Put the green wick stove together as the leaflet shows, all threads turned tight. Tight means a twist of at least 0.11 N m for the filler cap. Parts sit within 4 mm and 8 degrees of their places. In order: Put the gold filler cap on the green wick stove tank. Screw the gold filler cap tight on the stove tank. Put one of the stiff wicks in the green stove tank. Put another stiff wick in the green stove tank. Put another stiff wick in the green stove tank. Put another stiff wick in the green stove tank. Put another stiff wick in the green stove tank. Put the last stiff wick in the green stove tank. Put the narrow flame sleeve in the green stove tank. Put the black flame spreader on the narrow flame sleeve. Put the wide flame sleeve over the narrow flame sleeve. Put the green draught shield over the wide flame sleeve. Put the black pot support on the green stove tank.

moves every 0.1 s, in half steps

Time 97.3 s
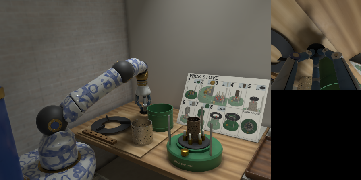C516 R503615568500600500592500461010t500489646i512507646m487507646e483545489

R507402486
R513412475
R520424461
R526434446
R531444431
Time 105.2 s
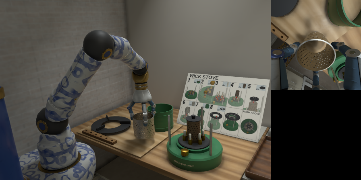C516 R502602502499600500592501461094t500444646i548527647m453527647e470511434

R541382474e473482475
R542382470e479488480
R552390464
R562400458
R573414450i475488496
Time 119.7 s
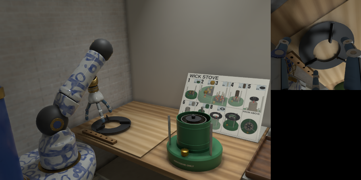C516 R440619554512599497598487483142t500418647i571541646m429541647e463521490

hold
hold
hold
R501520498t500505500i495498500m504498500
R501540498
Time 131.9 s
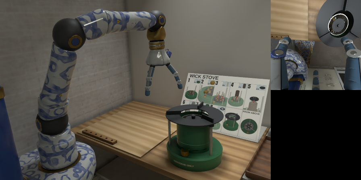C516 R518558470500600500541500409142t500418647i571541646m429541647e450501425

done
